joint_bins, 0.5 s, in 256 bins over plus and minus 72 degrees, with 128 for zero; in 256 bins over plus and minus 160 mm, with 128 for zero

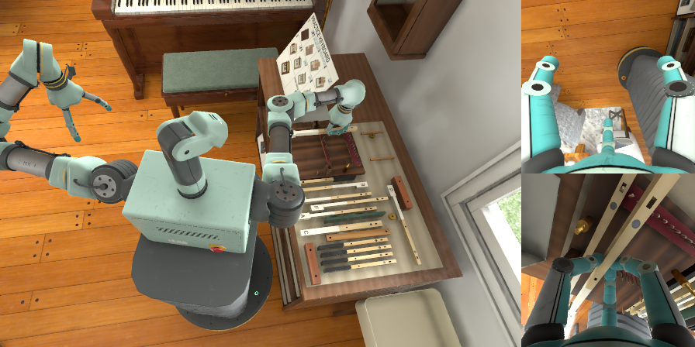R joints 78 -10 83 79 66 117 -123, 535 -418 91, 2 5 -100, -96 -27 -3, 6, tips 0 -16 145, 5 7 142, -5 7 142. L joints 132 89 -101 122 -137 153 -77, 289 454 300, 0 0 -100, 64 -76 0, 142, tips 0 82 147, 71 -41 147, -71 -41 147. Torso joints 329. Base. Camera -248 -160 1082, 47 2 -88, 13 -99 5

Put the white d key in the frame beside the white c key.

125 128 128 127 132 126 130 22 128 128 128 128 128 128 128 128 128 128 128 128 128 128 128 128 255 128 128 128 128 128 128 128 128 128 128 128 128 128
